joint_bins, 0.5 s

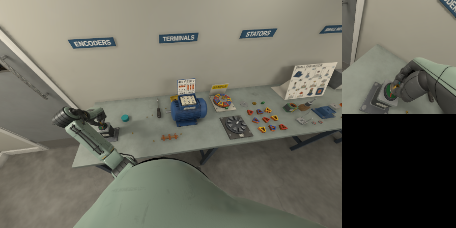R joints -43 32 101 -30 -106 39, 585 357 170, 0 0 -100, 98 -18 0, 3, tips 19 44 149, 31 68 151, 7 65 149, -14 52 67. Torso joints 610. Base. Camera 102 -15 783, 60 -11 -79, -19 -98 0

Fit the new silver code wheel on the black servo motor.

128 125 133 129 128 126 0 128 128 128 128 128 128 128 128 128 128 128 128 128 128 128 128
